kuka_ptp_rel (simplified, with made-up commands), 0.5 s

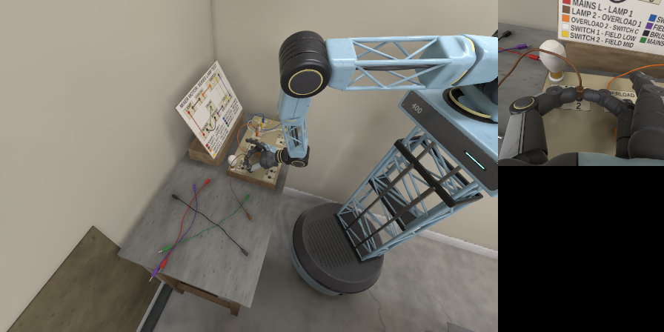R joints 15 88 -12 111 12 -74 102, 603 -342 878, 69 -51 -51, -54 -84 10, 6, tips 0 -18 158, 30 94 177, 0 12 160, -30 94 177. Torso joints 846. Base. Camera 820 333 1732, -20 -58 -79, -96 26 6

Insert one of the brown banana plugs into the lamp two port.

PTP_REL {A1 4.57, A2 -11.25, A3 1.64, A4 -1.48, A5 -10.65, A6 36.83, A7 0.16}
GRIP(0.0)
SET_thumb({thumb_x 0.0, thumb_y 3.6, thumb_z -2.5})
SET_index({index_x 0.0, index_y 0.2, index_z -1.1})
SET_middle({middle_x 0.0, middle_y -5.7, middle_z -3.1})
